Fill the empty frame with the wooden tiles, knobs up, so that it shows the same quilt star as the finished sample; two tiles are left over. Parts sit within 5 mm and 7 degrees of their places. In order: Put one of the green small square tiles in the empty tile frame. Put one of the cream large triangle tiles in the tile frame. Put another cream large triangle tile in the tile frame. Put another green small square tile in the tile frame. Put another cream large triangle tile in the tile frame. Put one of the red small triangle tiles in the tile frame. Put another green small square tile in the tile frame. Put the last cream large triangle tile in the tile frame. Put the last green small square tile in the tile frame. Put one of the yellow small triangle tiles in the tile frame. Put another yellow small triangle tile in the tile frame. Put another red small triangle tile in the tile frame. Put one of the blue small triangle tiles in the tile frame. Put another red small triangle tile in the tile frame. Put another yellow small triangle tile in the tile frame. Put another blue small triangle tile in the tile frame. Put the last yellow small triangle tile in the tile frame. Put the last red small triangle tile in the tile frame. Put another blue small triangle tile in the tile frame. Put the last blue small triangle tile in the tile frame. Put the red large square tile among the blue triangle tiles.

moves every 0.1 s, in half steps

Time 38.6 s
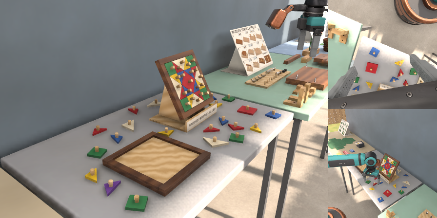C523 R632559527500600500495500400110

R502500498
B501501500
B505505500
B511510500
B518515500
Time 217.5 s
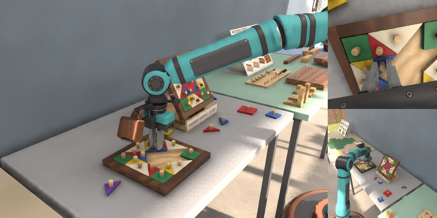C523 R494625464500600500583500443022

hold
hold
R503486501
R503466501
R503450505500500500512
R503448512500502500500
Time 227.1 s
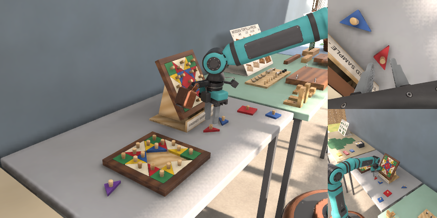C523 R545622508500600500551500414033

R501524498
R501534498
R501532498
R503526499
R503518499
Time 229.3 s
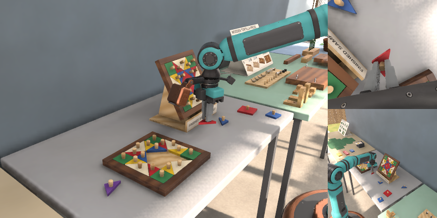C523 R538614494500600500551500414011

R434492377
R434500375497502501500
R432504374
R434510376
R434512379499502502500
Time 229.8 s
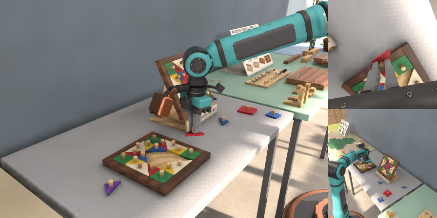C523 R523614468501600500550500413011

R441514390
R448514406499502502500
R463512431
R476510454
R489506475
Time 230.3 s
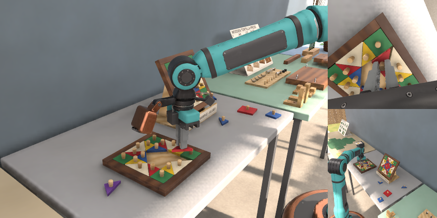C523 R513616450500600500549500413011

hold
hold
hold
R502510501
R503520502
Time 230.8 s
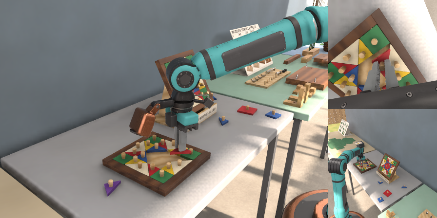C523 R513618448500600500549500413011

R503532502
R504534500
R505530498
R510522499
R508516498
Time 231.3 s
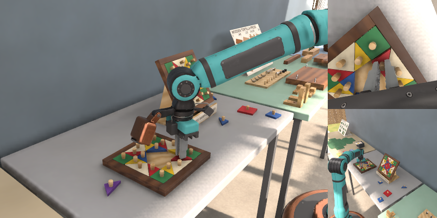C523 R513624448500600500549500413011

R507510499
hold
R504502500
R503500499
hold
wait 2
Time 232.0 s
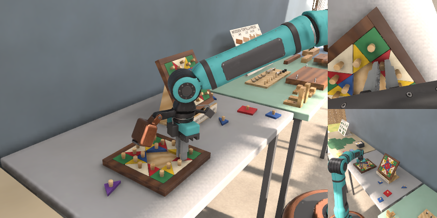C523 R514625448500600500549500413011

R502500501500502500510
hold
hold
hold
R503496499
R503478499
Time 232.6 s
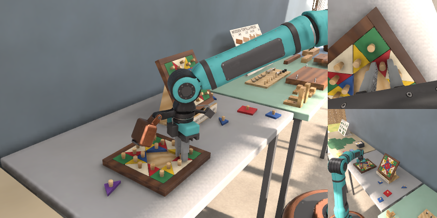C523 R514625448500600500548500412021

R504458502500500500512
R509448509
R516450520
R532460538499502502500
R545466559499504502500
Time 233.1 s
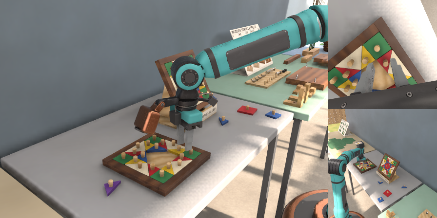C523 R517616452500600500548500412033

R561472579499506502500
R573478596499506502500
R582486607499506502500
R585490609500506500500
R585494611502508501500
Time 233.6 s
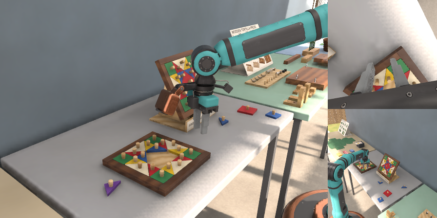C523 R532612472499600498544499410033

R584496609502508501500
R584496612501508503500
R584496612499506502500
R585496611500508500500
R585496610502508501500
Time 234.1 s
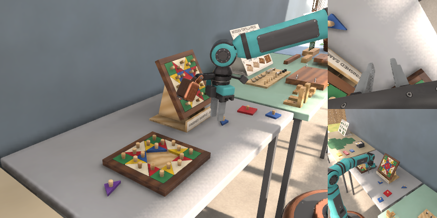C523 R549612495497600498539499408033

R583496610502508501500
R584494611502508501500
R582496613502508501500
R583496612502508501500
R582496612502508501500
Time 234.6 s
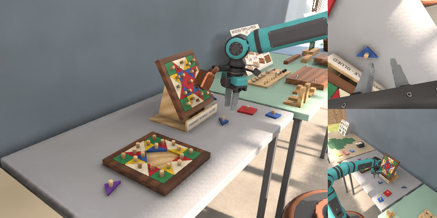C523 R566611518496600498533499406033

R580496612499508502500
R578496615502508501500
R576496617502508501500
R573498619502508501500
R568498622500510500500
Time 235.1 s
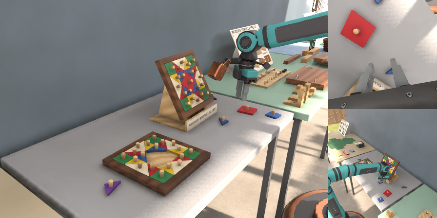C523 R581610542494600498528499404033

R562500625500510500500
R552500630502512499500
R539500633502514499500
R521502635503514497500
R499504635503516497500
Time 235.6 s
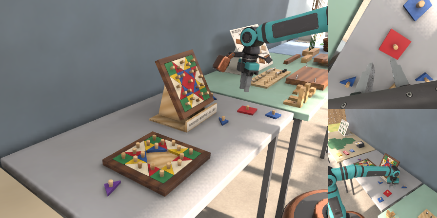C523 R590610568494600498519499402033

R478508632503514496500
R451514623503512496500
R427522610501508496500
R402530589503502494500
R390538566503496494500
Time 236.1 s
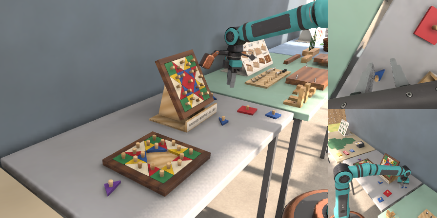C523 R577614592498600499513499401033

R390542542503492494500
R402542525503490496500
R426534511500490498500
R450524506500492500500
R473514501
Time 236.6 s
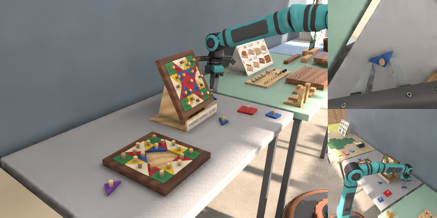C523 R560621597500600499519499402033

hold
hold
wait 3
R501498496
hold
hold
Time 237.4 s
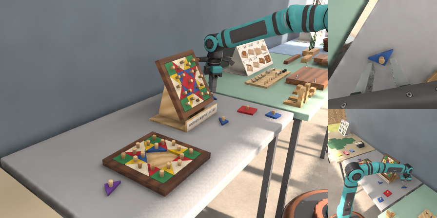C523 R559622596500600499519499402033

hold
R502512500
R502522500
R502532500
R502532498
R502526498
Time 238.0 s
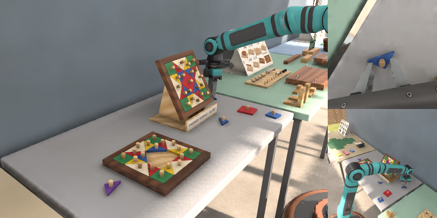C523 R559626597500600499519499402033

R500518500
R500510500
hold
hold
R500498498500500500466
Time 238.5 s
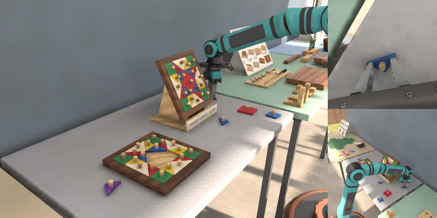C523 R559629597500600499519499402033

hold
hold
hold
R502498498
R502486498
R504472499
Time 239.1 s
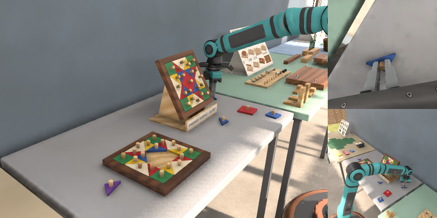C523 R559628597500600499519499402011

R513452498
R525438499
R551432498502500502500
R577436493501498504500
R602448477499492504500
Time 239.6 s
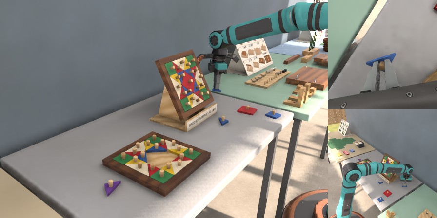C523 R566617597499600500519500402011

R616458458499484504500
R609470427499472504500
R590480400499464504500
R552488375498458501500
R518492362497456501500
